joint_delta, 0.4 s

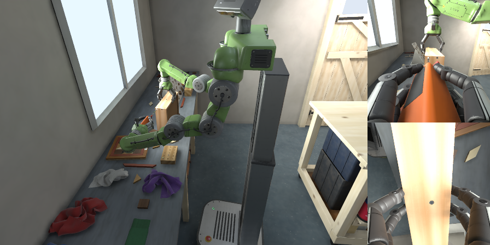R joints 20 4 77 29 55 -141 36, 541 -363 1061, 1 0 -100, 100 -2 1, 73, tips 18 -46 146, 18 42 146, -18 43 146, -18 -46 146. L joints 0 15 49 6 127 -111 16, 565 -55 1060, -2 -100 2, -100 2 0, 16, tips 20 15 144, 18 -17 145, -18 -19 145, -18 18 145. Torso joints 815. Base. Camera 20 1003 1729, 24 -82 -51, -97 -26 -5

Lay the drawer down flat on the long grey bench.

R499500495500499502498485t501540490i502443476m502441475r502561475 L498508494487498503488485t499469481i500545467m500547466r500453466 T505 B500500500
